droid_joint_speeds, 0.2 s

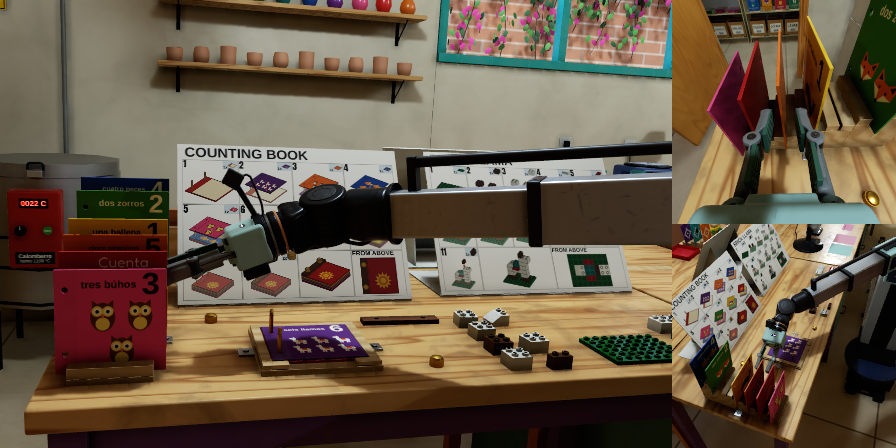R joints 37 82 163 159 67 -38 104, 882 -465 976, 94 1 -34, 1 -100 0, 26. Torso joints 666. Camera 870 413 1202, -23 -96 -17, -97 23 5

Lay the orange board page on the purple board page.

[-0.02, -0.01, 0.011, 0.011, 0.00, 0.02, 0.00, 0.73, 0.000]
